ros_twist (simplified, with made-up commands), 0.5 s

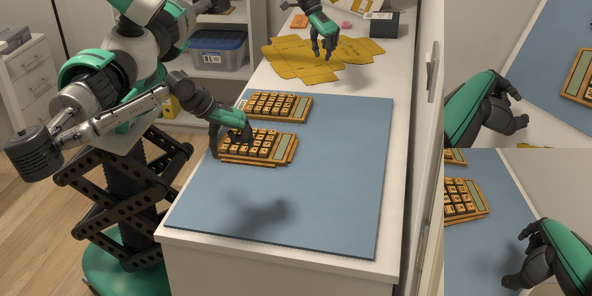R 445 -238 172, 1 0 -100, 83 56 1, 50, tips 14 2 125, 15 90 126, 7 44 74, -10 40 66, -22 39 60. L 557 384 144, -1 0 -100, -82 57 1, 15, tips 15 -26 124, 15 -68 126, 6 -43 74, -10 -41 65, -21 -39 60. Base. Camera 803 -1206 844, -31 78 -55, 95 31 -9

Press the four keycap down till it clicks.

finished: true
